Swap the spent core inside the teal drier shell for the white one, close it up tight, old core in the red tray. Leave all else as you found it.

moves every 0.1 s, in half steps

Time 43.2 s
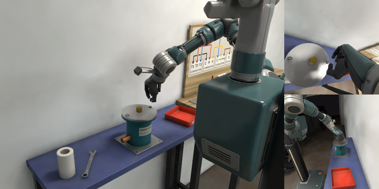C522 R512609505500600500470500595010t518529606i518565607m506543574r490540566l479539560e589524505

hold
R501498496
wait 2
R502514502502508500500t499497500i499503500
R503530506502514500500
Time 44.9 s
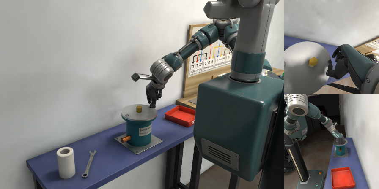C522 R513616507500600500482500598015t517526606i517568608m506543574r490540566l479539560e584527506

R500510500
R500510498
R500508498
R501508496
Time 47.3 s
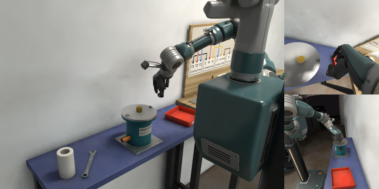C522 R523603510500600500477500597015t517526606i517568608m506543574r490540566l479539560e600526506

R604456521500486500500
R604460521500486500500
R602464521500486498500
R594468520500486498500
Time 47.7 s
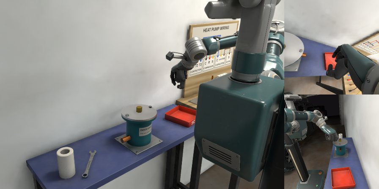C522 R544596515500600500467500594015t517526606i517568608m506543574r490540566l479539560e631535501

R575474516500490498500
R553480511500492498500
R528488504
hold
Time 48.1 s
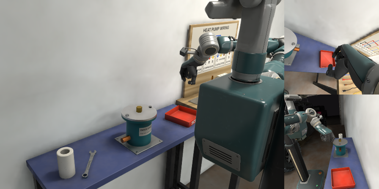C522 R554592517500600500462500593015t517526606i517568608m506543574r490540566l479539560e645549497

hold
hold
hold
hold
R500500498500502502500
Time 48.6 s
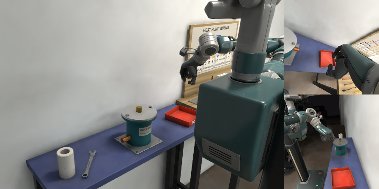C522 R553592517500600500463500593015t517526606i517568608m506543574r490540566l479539560e645549497

R502500500
R506502501500504502500
R510502503500506502500
R512502504498508504500
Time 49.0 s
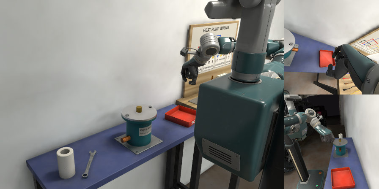C522 R555593518499600499466500594015t517526606i517568608m506543574r490540566l479539560e647551497

R513504506496510503500e517518492
R515506506496510503500e515514490
R515508506495512505500e515520490
R513510506495512507500e513530492
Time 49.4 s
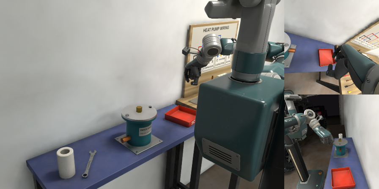C522 R558595519495600496473503596015t517526606i517568608m506543574r490540566l479539560e649554495

R513512506493514507500e517534492
R511514505491512507500e513538494
R510516503491512507500e511542495
R504518501491512509500e508544497
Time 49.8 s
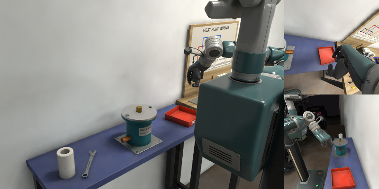C522 R560598521489599490481508598015t517526606i517568608m506543574r490540566l479539560e652560494

R498520500491512509500
R492522497489510509500
R487522494489510509500e493556509
R479522491489508511500e489568511
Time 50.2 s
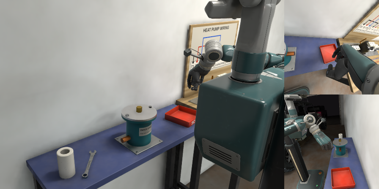C522 R558602520482597484487514598015t517526606i517568608m506543574r490540566l479539560e652566494

R469520490489504511500e478560515
R465522488487502508500e476538515
R458516483489502507500e469530520
R452516480489500507500e467524522
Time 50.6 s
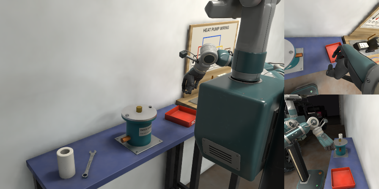C522 R550606517476594476487522597015t517526606i517568608m506543574r490540566l479539560e646578498

R450512478491498505500e465518524
R449510475494496503500e460514525
R445506475496494501500e454508528
R443504473498492502500e456500527
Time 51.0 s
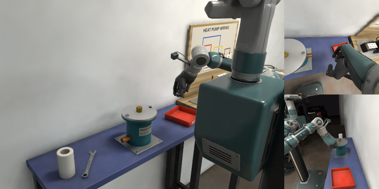C522 R539608513475592471483526595015t517526606i517568608m506543574r490540566l479539560e637582503

R445500473498492500500e450494528
R449498471500492498500e454488526
R451496474503492494500e450482528
R455494476507490495500e449474524
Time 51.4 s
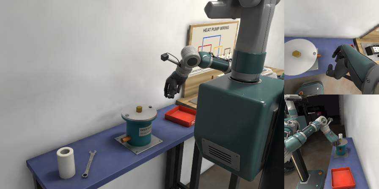C522 R529608508479593470478525594015t517526606i517568608m506543574r490540566l479539560e626580509

R456492478509492493500e449468524
R462490481509492493500e453462518
R468488484511494491500e456456517
R473488489513494492500e462458513
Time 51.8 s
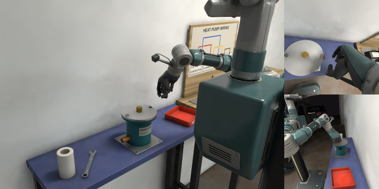C522 R522606505486596476475520595015t517526606i517568608m506543574r490540566l479539560e616572513

R479488491513496490500
R482486496513498490500
R484488496513498492500
R488488498515500492500
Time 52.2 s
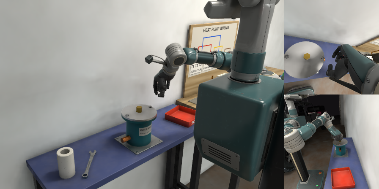C522 R519604505492599485474512596015t517526606i517568608m506543574r490540566l479539560e608568515

R492486501515500492500
R496486503513500492500
R497488506513500494500
R499490506511502495500
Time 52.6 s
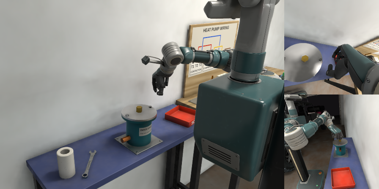C522 R518602506497600495475505597015t517526606i517568608m506543574r490540566l479539560e603567516

R499490504509502495500
R499490504506502497500e508378487
R498492502506500497500e510376487
Re512408487
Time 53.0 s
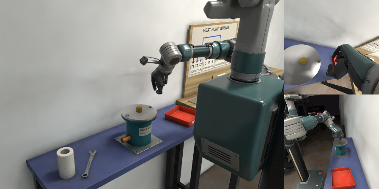C522 R518600508500600500476500597015t517526606i517568608m506543574r490540566l479539560e602554515

R504496501
R502502498500500500500
hold
hold
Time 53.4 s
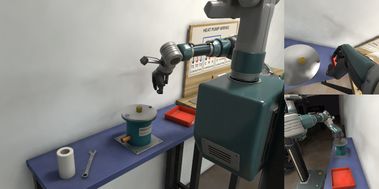C522 R519600508500600500476500597015t517526606i517568608m506543574r490540566l479539560e603550515

R499498496
hold
hold
R496508498
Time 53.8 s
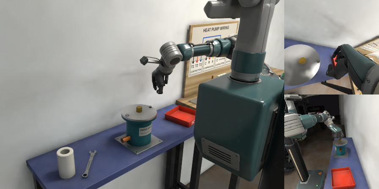C522 R518600508500600500476500597015t517526606i517568608m506543574r490540566l479539560e602550515

R489524495500502500500
R479544491500504500500
R471560490502506498500
R471562490e457520505
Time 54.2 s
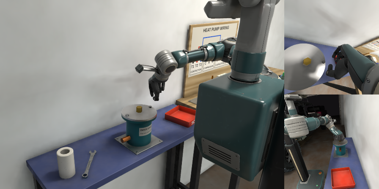C522 R514610507501600500478500598015t517526606i517568608m506543574r490540566l479539560e597553516

R477550491500504500500e466516502
R489530493
R497512496
hold
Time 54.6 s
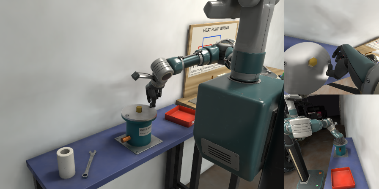C522 R512615506500600500480500598015t517526606i517568608m506543574r490540566l479539560e592556516

hold
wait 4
R498504498
R498508498
R498512498
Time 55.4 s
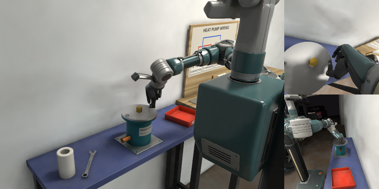C522 R511616506500600500480500598015t517526606i517568608m506543574r490540566l479539560e592556516

R500510498502500500500
R501508496
R501508496
R501508496
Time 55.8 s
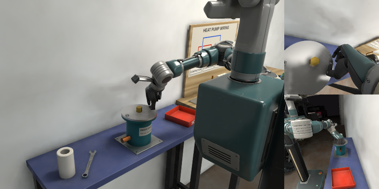C522 R511618506500600500480500598015t517526606i517568608m506543574r490540566l479539560e592557516

R500510498
R500510498
R500498498
Ri500500501
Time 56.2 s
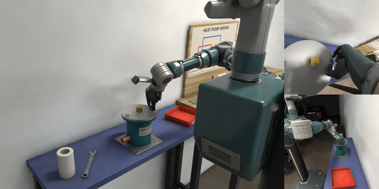C522 R511619506500600500480500598015t517526606i517568607m506543574r490540566l479539560e592558516

hold
R501500496
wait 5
R501498496t500505500i500495500
hold
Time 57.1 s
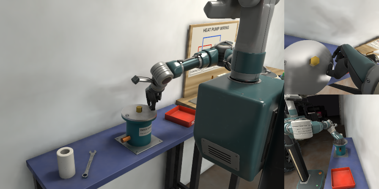C522 R511619506500600500480500598011t517528606i517566608m506543574r490540566l479539560e592558516

Ri500495500
Ri501495500
Rt500501500i501495500
Rt500502500i501495500
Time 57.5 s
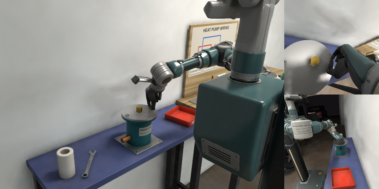C522 R511619506500600500480500598005t517531606i518560608m506543574r490540566l479539560e592558516

Rt500503500i500495500
Rt500503500i499500500
Rt500503500i500501499
Rt500500499i500497498
Rt501504497i502492496m500500498r500500498l500500498
Rt501508495i502488494m500500497r500500497
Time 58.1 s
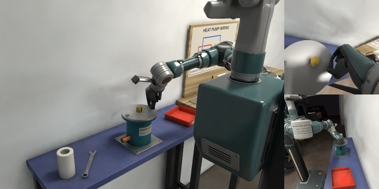C522 R511619506500600500480500598002t517534606i518559608m506543574r490540566l479539559e592558516

R501500496500492500500t501510495i502487494m500500497r500500497l501500497
R502500496500480500500m500500497r500500497
R502500498500462500500m500500497r500500497l501501498
R502500498500444500500m500500497r500500497l501501498
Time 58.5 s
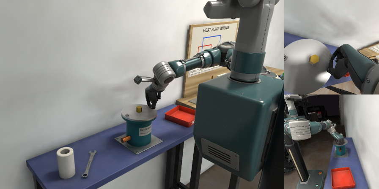C522 R511619506500600500467500595002t518534606i518558608m506543570r490540562l479540556e596558516

R500500498500424500500m500500497r500500497l500500498e577502494
R500502498498404502500m500500497l500500498
R500502498498396502500m500500497r500501497l500500498
R498502498500400502500e568498487
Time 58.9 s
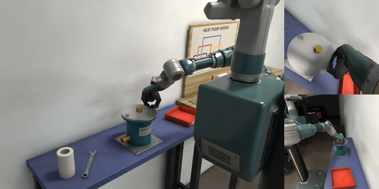C522 R511618507500600499420501560002t518534606i518558608m506543566r490540559l479540553e611559515

R498502498502408502500m500501498l500501498
R498502498500414502500
R498502500500418502500m500501498r500501499
R498502500500420502500
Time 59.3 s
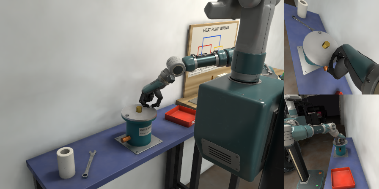C522 R511618506501600500400501503002t518534606i518558608m506545563r490541557l478541551e616559513

R498502500500418502500e487530506
R498502500500412502500r499501499l500501499
R498502500500404502500
R496504498500394500500
